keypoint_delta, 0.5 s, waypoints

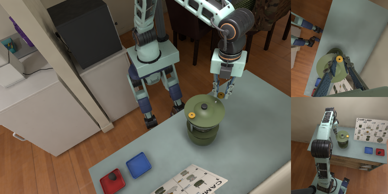R 182 576 435, 0 100 -1, 92 0 -40, 25. Base. Camera 1706, -16 77 62, 98 20 0

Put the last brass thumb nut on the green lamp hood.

R486500498502499478494500518 B500500500
